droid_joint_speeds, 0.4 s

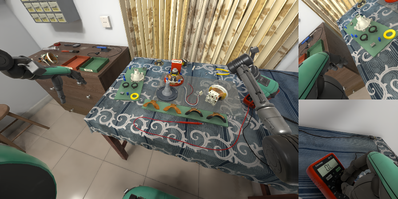R joints 68 5 -23 47 -29 -107 123, 675 -328 70, 31 -30 -90, -43 -89 15, 0, tips 16 40 122, 23 56 125, 6 55 125, -10 40 62, -21 40 56. L joints -4 48 48 126 63 -94 2, 398 451 171, 0 0 -100, -100 0 0, 96, tips 15 12 123, 21 -106 124, 4 -106 125, -13 -107 122, -28 -104 102. Torso joints 177. Base. Head 18 36. Camera 171 27 470, 63 25 -73, 30 -95 -6

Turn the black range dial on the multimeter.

[-0.01, 0.01, 0.00, 0.08, -0.01, -0.06, -0.04, 0.96, 0.000, -0.005, 0.000, 0.000, 0.005, 0.000, 0.001, 0.017, 0.004, 0.000, 0.000, 0.000, 0.000, 0.000, 0.000, 0.00, -0.01, 0.01, 0.01, 0.00, -0.01, 0.00, 0.00, 0.000, 0.000, 0.000, 0.000, 0.000, 0.000, 0.000, 0.000, 0.000, 0.000, 0.000, 0.000, 0.000, 0.000, 0.000, 0.000, 0.000, 0.000, 0.000, 0.00, 0.00]
